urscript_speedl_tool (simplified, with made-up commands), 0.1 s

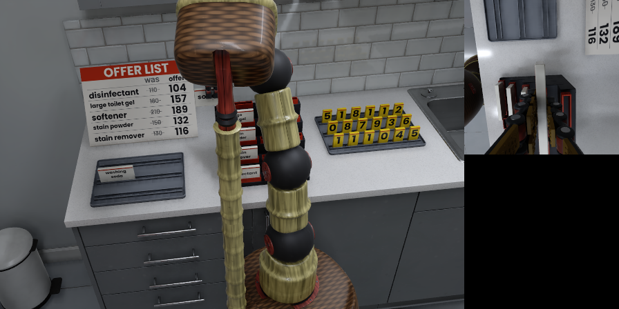R -94 839 1364, -1 100 0, -10 0 99, 11. Base. Camera 1142, -2 63 78, 100 3 0

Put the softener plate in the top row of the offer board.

speedl(in_tool([-0.167, 0.107, -0.001, 0.00, 0.00, 0.00]), a=5)
rq_move(254)
set_base([0.000, 0.000, 0.00])
